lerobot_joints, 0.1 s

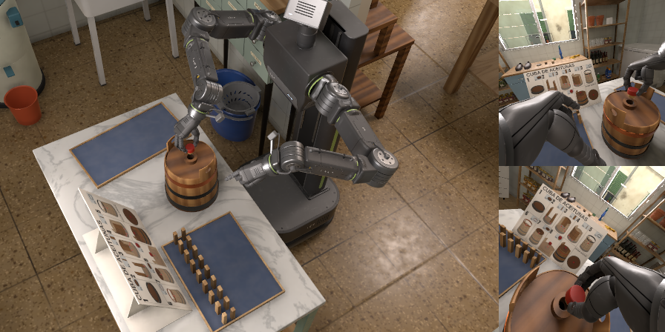R joints 114 4 -101 80 80 -69 82, 565 110 253, 0 14 -99, 100 2 0, 22, tips 13 18 104, 20 53 105, 6 52 106, -8 35 48, -18 35 44. L joints 111 84 -91 112 104 -60 41, 483 299 291, 1 -55 -84, -100 -2 0, 61, tips 13 11 103, 13 -89 104, 5 -36 63, -9 -34 55, -18 -33 50. Torso joints 658. Base. Camera 1010 1063 1637, -34 -47 -82, -85 52 6
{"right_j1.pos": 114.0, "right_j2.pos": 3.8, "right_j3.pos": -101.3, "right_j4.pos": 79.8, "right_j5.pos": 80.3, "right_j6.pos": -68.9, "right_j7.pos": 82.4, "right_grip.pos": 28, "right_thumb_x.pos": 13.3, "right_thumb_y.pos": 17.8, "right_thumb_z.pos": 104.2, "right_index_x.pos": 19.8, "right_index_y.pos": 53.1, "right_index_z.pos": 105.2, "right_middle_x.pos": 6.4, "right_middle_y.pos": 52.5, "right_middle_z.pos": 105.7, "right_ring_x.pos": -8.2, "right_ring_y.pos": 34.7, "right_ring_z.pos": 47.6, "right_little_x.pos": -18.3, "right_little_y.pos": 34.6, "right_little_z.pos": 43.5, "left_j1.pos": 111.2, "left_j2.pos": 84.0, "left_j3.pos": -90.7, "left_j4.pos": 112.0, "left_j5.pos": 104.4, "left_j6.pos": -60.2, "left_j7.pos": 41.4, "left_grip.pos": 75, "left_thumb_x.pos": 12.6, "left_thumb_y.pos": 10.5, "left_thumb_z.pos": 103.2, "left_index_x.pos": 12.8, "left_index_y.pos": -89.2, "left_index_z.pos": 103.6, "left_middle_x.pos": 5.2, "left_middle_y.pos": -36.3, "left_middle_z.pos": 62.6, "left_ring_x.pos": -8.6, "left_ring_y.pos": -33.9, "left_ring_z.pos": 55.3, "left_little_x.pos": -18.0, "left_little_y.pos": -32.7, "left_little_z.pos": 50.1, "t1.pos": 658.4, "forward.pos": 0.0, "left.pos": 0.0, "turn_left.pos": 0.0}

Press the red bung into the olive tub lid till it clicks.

{"right_j1.pos": 113.8, "right_j2.pos": 3.3, "right_j3.pos": -101.3, "right_j4.pos": 79.6, "right_j5.pos": 80.1, "right_j6.pos": -68.9, "right_j7.pos": 82.9, "right_grip.pos": 9, "right_thumb_x.pos": 14.9, "right_thumb_y.pos": 42.3, "right_thumb_z.pos": 96.9, "right_index_x.pos": 18.7, "right_index_y.pos": 42.5, "right_index_z.pos": 101.3, "right_middle_x.pos": 4.7, "right_middle_y.pos": 40.0, "right_middle_z.pos": 99.7, "right_ring_x.pos": -8.3, "right_ring_y.pos": 34.3, "right_ring_z.pos": 48.1, "right_little_x.pos": -18.1, "right_little_y.pos": 34.6, "right_little_z.pos": 43.5, "left_j1.pos": 111.2, "left_j2.pos": 84.0, "left_j3.pos": -90.8, "left_j4.pos": 112.0, "left_j5.pos": 104.5, "left_j6.pos": -60.2, "left_j7.pos": 41.4, "left_grip.pos": 75, "left_thumb_x.pos": 13.1, "left_thumb_y.pos": 10.0, "left_thumb_z.pos": 102.9, "left_index_x.pos": 12.6, "left_index_y.pos": -88.6, "left_index_z.pos": 103.5, "left_middle_x.pos": 5.3, "left_middle_y.pos": -36.4, "left_middle_z.pos": 62.7, "left_ring_x.pos": -8.6, "left_ring_y.pos": -34.0, "left_ring_z.pos": 54.8, "left_little_x.pos": -17.3, "left_little_y.pos": -32.5, "left_little_z.pos": 49.4, "t1.pos": 658.4, "forward.pos": 0.1, "left.pos": 0.0, "turn_left.pos": 0.0}
